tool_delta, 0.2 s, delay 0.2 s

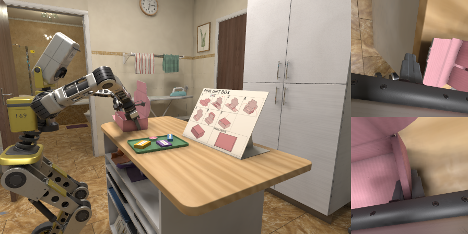R -233 298 1273, 30 92 27, 45 11 -89, 9. L -418 294 1642, 41 83 -38, 33 -53 -78, 0. Base. Camera 319, 0 18 98, 100 0 0

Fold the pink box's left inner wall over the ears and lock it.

R499500504501502501491 L500511507500500500501 B500500500
